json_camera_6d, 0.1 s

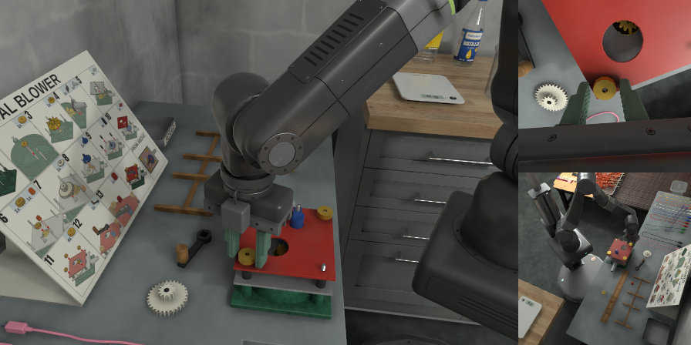R -17 117 566, -3 83 55, 90 26 -35, 35. Base. Camera 514, 3 -83 -55
{"arm": {"position": [-0.017, 0.117, 0.566], "rotation": [0.438, -0.487, 0.756, 0.899, 0.264, -0.351], "gripper": 0.035}, "base": [0.000, 0.000, 0.000]}

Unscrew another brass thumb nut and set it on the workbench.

{"arm": {"position": [-0.017, 0.117, 0.567], "rotation": [0.599, -0.428, 0.677, 0.800, 0.351, -0.487], "gripper": 0.035}, "base": [0.000, 0.000, 0.000]}
